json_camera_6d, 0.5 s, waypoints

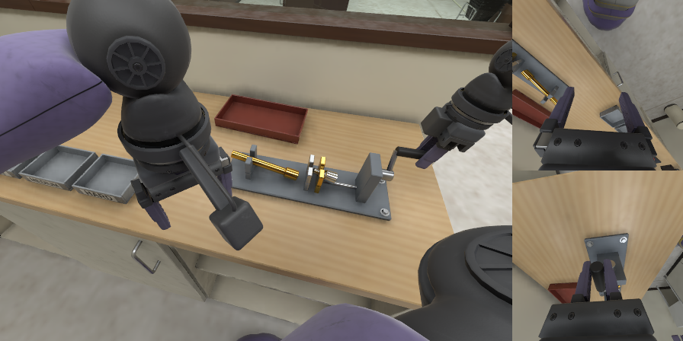R 306 -25 424, -16 62 77, -25 73 -64, 18. L -72 39 274, 0 65 76, -86 39 -33, 68. Camera 423, 0 -65 -76
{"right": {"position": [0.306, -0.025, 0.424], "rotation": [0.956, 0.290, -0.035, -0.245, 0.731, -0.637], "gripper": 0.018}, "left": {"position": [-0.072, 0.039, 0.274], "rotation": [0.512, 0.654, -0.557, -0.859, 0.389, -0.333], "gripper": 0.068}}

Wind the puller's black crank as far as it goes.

{"right": {"position": [0.306, 0.005, 0.490], "rotation": [0.955, 0.292, -0.044, -0.254, 0.737, -0.627], "gripper": 0.010}, "left": {"position": [-0.072, 0.039, 0.274], "rotation": [0.513, 0.654, -0.556, -0.859, 0.390, -0.333], "gripper": 0.068}}
